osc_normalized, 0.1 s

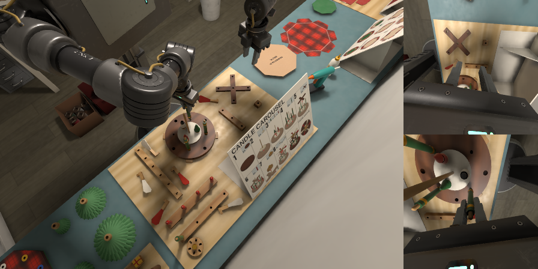R 330 -16 141, 0 0 -100, -99 -14 0, 16. L 450 240 280, 0 0 -100, 96 -28 0, 40. Base. Camera 712 -303 877, -31 28 -91, 77 63 -7

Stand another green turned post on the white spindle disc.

[0.000, 0.000, -0.015, 0.000, 0.000, 0.000, 1.00, 0.000, 0.000, 0.000, 0.000, 0.000, 0.000, 0.28, 0.000, 0.000, 0.000]
